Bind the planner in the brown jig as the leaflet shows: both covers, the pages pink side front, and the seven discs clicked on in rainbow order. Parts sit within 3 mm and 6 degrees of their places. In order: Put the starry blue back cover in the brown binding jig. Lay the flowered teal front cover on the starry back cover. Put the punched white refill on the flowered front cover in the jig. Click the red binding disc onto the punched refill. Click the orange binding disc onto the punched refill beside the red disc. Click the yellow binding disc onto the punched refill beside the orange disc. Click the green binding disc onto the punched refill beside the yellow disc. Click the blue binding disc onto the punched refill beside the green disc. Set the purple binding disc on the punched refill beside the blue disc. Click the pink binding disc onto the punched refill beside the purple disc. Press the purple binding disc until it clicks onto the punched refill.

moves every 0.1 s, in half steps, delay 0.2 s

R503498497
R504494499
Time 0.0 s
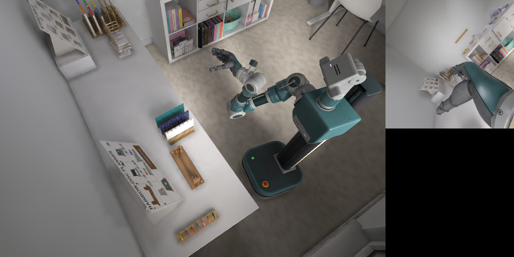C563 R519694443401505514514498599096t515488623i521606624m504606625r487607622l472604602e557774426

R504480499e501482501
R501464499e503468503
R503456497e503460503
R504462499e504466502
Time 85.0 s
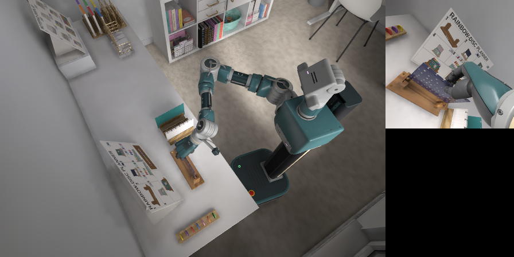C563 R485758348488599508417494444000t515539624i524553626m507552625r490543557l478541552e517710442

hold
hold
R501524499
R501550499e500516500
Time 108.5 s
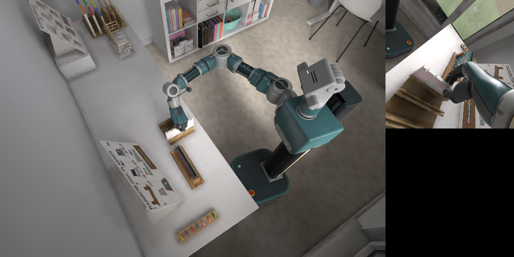C563 R476774399483598489554500416017t515531625i524563625m506562626r490540566l478539559e534716469

Rt500505500i500495500m500494499
Rt500505500i500495500m500494500
Rt500500499i500495500m499500500
Rt500505498i499499499m499498498
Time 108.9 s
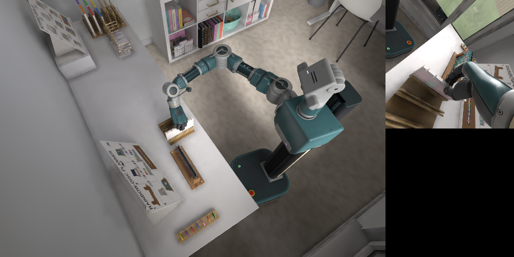C563 R476774399482598489554500416006t515536625i524557626m507556626r490540566l478539559e534716469

Rt501510497i499498499m500496498r500500498l501500499
Rt501512496i499498498m500496498r500500497l501501497
Rt501510497i499496498r500500497
Rr500500497l501500497
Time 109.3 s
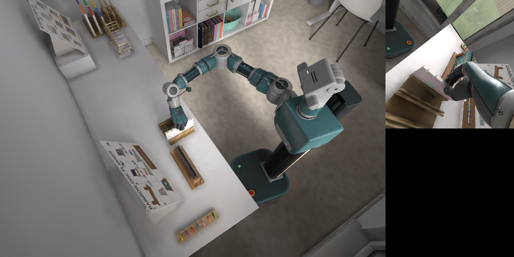C563 R476774399482598489554500416004t515537624i524556626m506555626r490540565l479539558e534716469

Rm500495498r500500497l500500498
Ri499496499r500500497l500500498
hold
R504494499r500501497l500501498
R503472500
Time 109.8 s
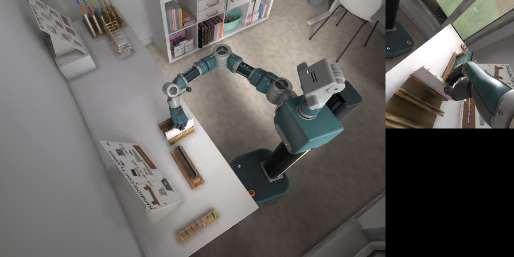C563 R476774399482598489554500416004t515537624i524556625m507556625r490540560l479540555e534716469

R501450499e503482503
R503458497t500509498r500501498l500501498
R503480497
hold
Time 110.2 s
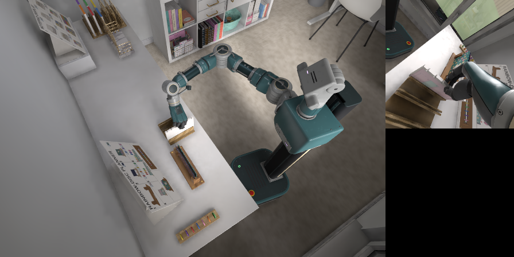C563 R476769399482598489554500416004t515537624i524556625m507556626r490541558l478541553e535714469

Rt500509497r499502499
hold
hold
R504460499
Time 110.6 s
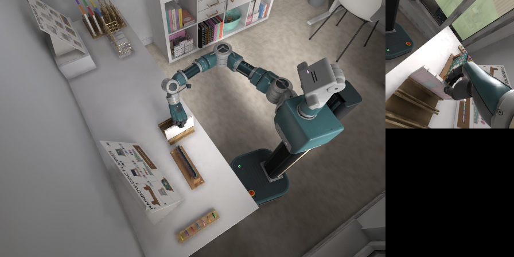C563 R476767399482598489554500416004t515537625i524556625m507556626r490542556l478542551e535713469

R503422500
R503404500
R504408499500502500500e500472497
R503420494500504500500e500474497
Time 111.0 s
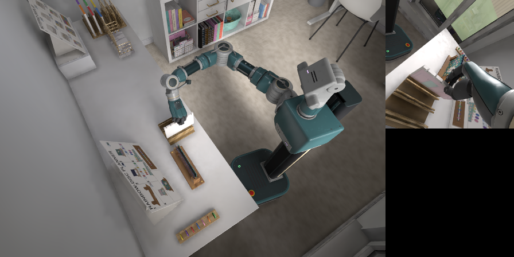C563 R476759399482598489554500416004t515537625i524556625m507556626r490543556l478542551e535711470

R505436490500508500500e500478497
R508456476500520500500e500488500
R511472462500530500500e504496504
R512486457500536500500e505496506
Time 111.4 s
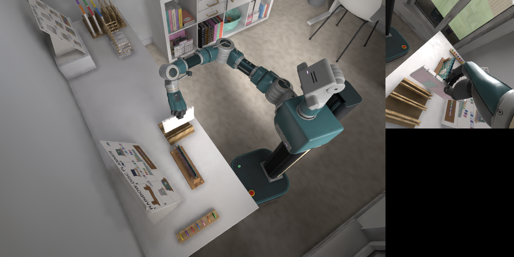C563 R477742398482598489551500414004t515537625i524556625m507556626r490543556l478542551e535706469

R512492457500538500500e510492507
R512494457499538501500
R512494457499538501500
R512494457499538501500
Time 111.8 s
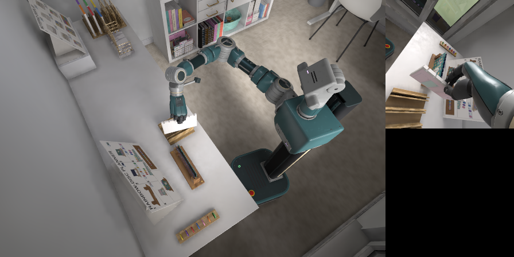C563 R479738389480598495525500403004t515537625i524556625m507556626r490543556l478542551e536704470

R512496457499538501500
R512496457500538500500
R512496457501538501500
R512496457500538503500
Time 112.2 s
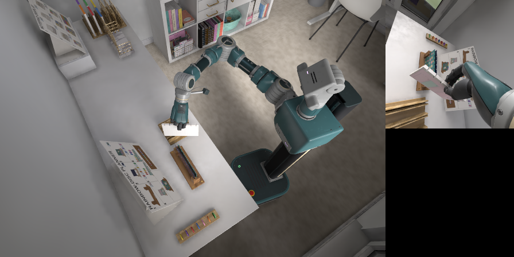C563 R480737380479598500496500400004t515537625i524556625m507556626r490543556l478542551e536702470

R512494457499540501500
R512494457499540501500
R512494457500538500500m499494497e480474469
R512494457500538500500e479472465
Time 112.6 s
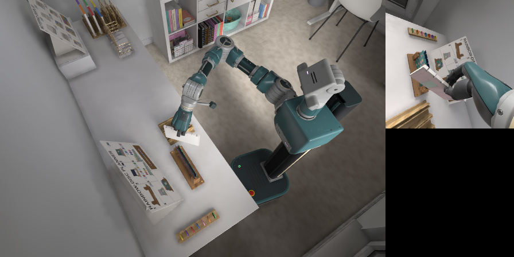C563 R482737371480598507468500405004t515537625i524556625m507556626r490543556l478542551e533699466

R510494455499538501500e478474461
R512496457499538501500
R510496458500538500500
R510496458500538500500
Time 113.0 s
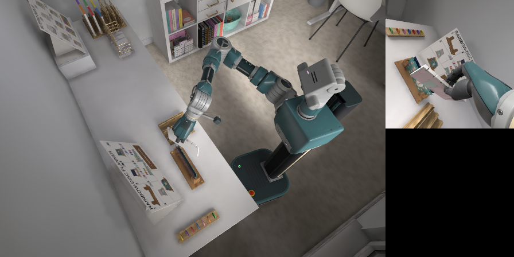C563 R484736362483598512443500418004t515537625i524556625m506555625r490543556l478542551e528693458

R509494456499538501500
R510498461500536503500
R510506466501530501500
R507518478500520500500e489492461
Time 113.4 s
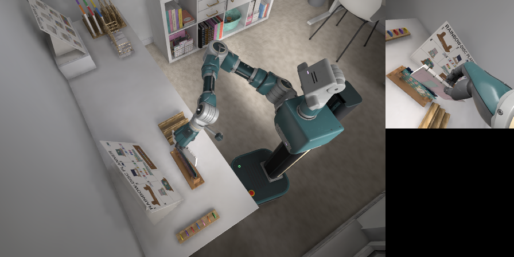C563 R486736353487598516423500437004t515537625i524556625m506555625r490543556l478542551e523689446

R505526487500512500500
R503518494
R504508496
R503502497
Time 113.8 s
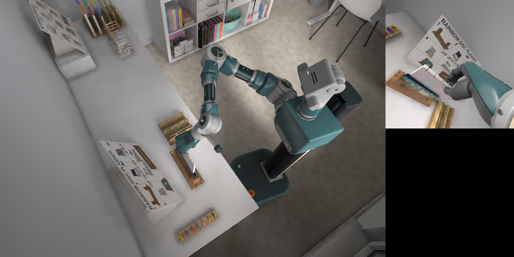C563 R487740349489598518415500448004t515537625i524556625m506555625r490543556l478542551e520687437

hold
hold
hold
R507504493503496497500
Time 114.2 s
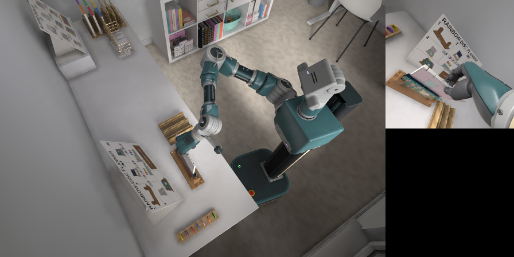C563 R487741349489598518415500448004t515537625i524556625m506555625r490543556l478542551e519687437

R510512488503494494500
R507514490502496496500
R503514494501498499500
R501514499
R501514499
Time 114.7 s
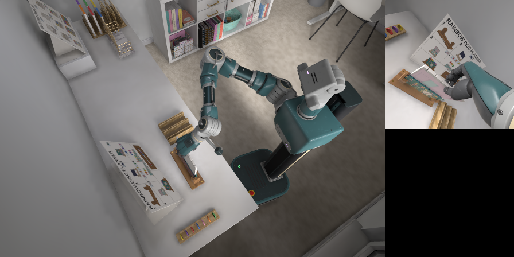C563 R488743347491598519416503446004t515537625i524556625m506555625r490543556l478542551e519688436

R504510499
hold
hold
hold
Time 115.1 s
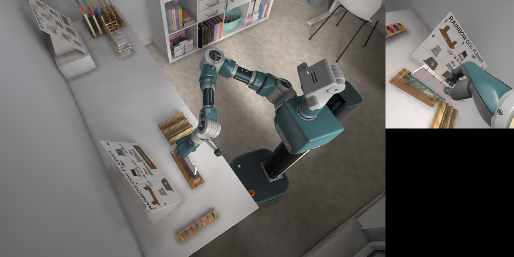C563 R488746348491598519416503445004t515537625i524556625m506555625r489543556l478542551e518690435

R499528499495500494500
R497554500492498488500t499508497
R497552503495498491500e497526511
R500532503497500497500
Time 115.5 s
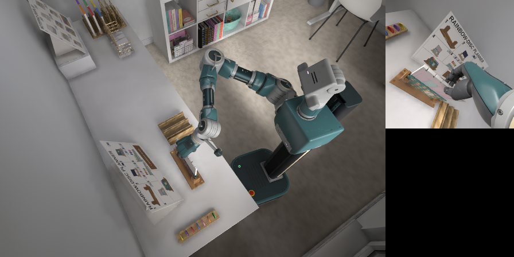C563 R488748347493598518417504445004t515537625i524556625m506555625r489543556l478542551e518691436

R497514508
R491506517
R494508514501500501500
R500516503506500503500
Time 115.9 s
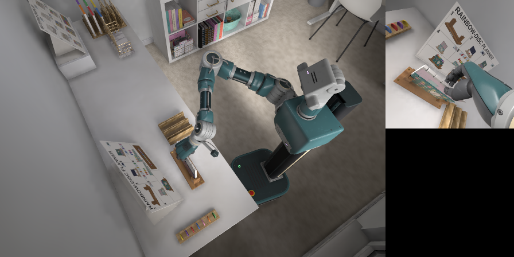C563 R487757348497599515417506445004t515537624i524556625m506555625r490543556l478542551e517695438

R506522492508500506500
R509524486512500508500
R509516489
hold
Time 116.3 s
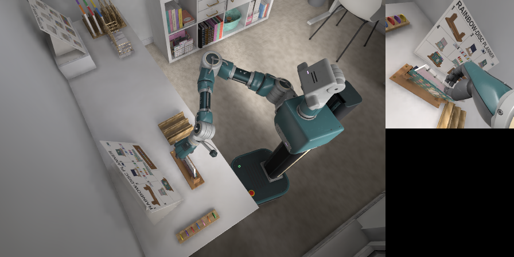C563 R486760350495598518417506445004t515537624i524556625m506555625r489543556l478542551e517697437

hold
hold
R503516497
R502534496
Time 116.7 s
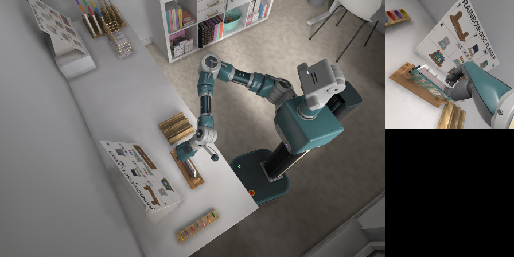C563 R486762349493597522417506445004t515537624i524556625m506555625r490543556l478542551e516697434

R501534499
R503520500t499507498i500497499m500497498
R503506500t500502500i500499500m500499500
R504502499t500499500i500501500m500501500
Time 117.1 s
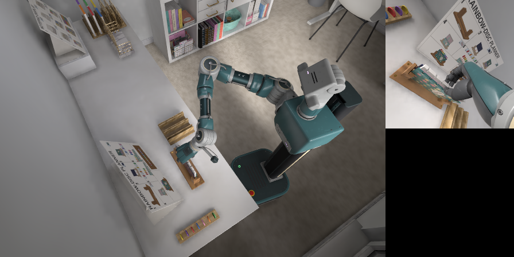C563 R486768349493597522417507445004t515537624i524556625m506555625r489543556l478542551e515700434

Rt500499500i500502500m500501500
Rt500499500i500503500m500502500
Rt500498500i500504501m500503500
Rt500495500i500507501m500507500r500499501l500499501
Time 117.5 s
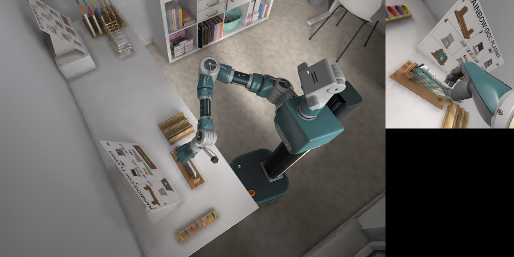C563 R486769349493597522417506445006t515535625i524556625m506556625r489543556l478542551e515700434

Rt500495500i500508500m500507500r500499502
R501498499i500505500r500498506l501498505
Ri500502500r500499504l501499503
Rr500499507l501499505
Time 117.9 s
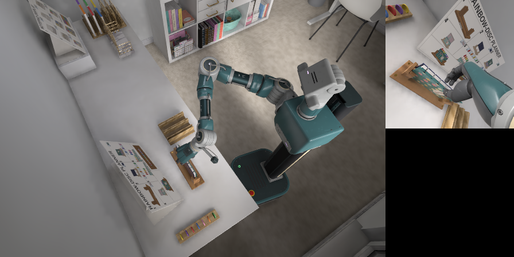C563 R487769349493597522417506445017t515531625i524563626m506562625r490542557l478541552e515701434

Ri500499500
Rr500499503l500500504
Rr500500501l500500502
Rr500500501
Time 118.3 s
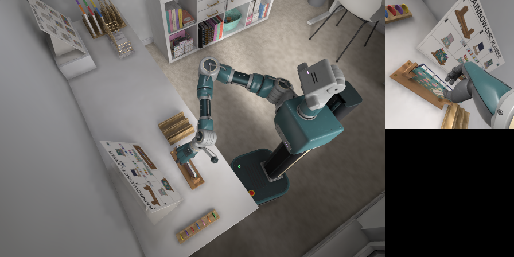C563 R486769349493597522417506445020t515529625i524565626m506564625r490540565l479539557e515701434

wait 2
Re500508503
Re498536507
Re497566508
R503500497e497576508
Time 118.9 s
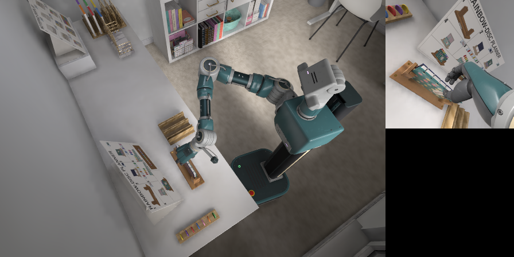C563 R486769349493597522417506445020t515529625i524564626m506564625r490540566l478539559e515701434

hold
hold
hold
hold
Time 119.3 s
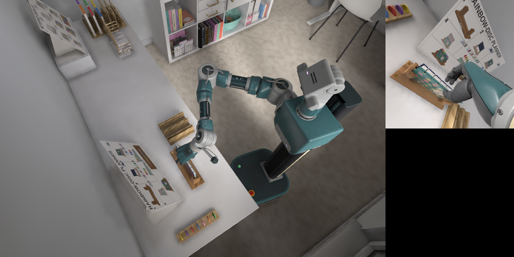C563 R486769348493597522417506445020t515529625i524564626m506564625r490540566l478539559e515713435

hold
hold
R503498497
hold
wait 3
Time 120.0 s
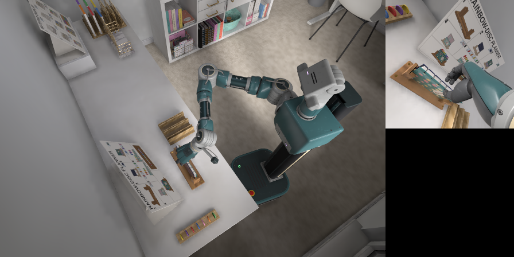C563 R487769348493597522417506445020t515529625i524564626m506564625r490540566l478539559e515713435

R503468494
R503444486497500500500t500503500i500497500m500497500
R505458458487500498500t500505499m500498500
R506494429480502496500t501510498i500495499m500496499r500500497l501500498
R504518407475502496500t500501500i500499500m500498500r501500500l501500500e487524450
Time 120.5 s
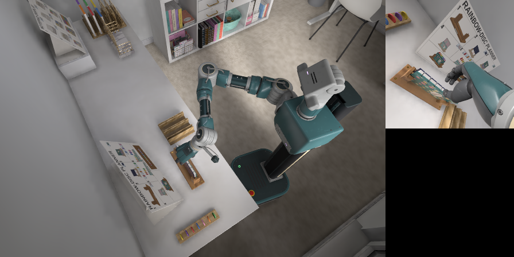C563 R487762346493598520417505445017t515531625i524563626m506563625r490540566l478539559e515710434

R506528397469502496500m500499500r500500501e491532446
R506532394468502497500
R507534393468502497500
R507534393466502496500
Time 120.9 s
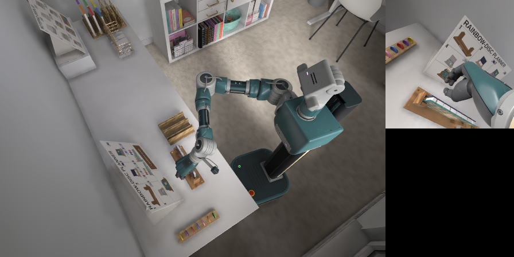C563 R487766325497600500416498446012t515534624i524561626m506561625r490540566l479539559e512715424

R507534393466502496500e504548439
R506534394468502497500
R506534394468502497500
R506534400468504497500
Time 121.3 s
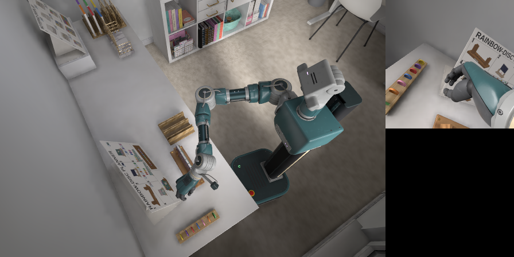C563 R488773301500597477415488449013t515533625i524561626m506561625r490540566l479539559e512725411

R505532411472504499500
R505538441480502499500e519540461
R503540470489500500500
R500526492
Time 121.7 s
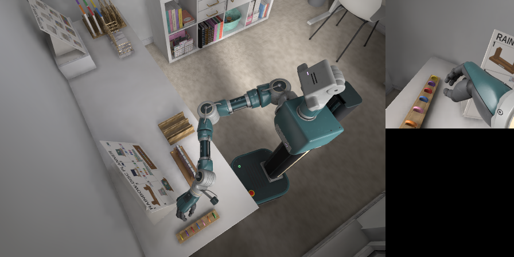C563 R489780281502591458413481455013t515533625i524561626m506561625r490540566l479539559e516737397

R503510497
R503502497
hold
hold
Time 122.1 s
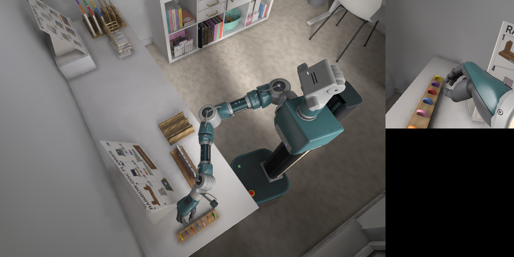C563 R489785278502589455413479455013t515533625i524561626m506561625r490540566l479539559e517741395

hold
R509514486
R518528472
R524534464
R523532466
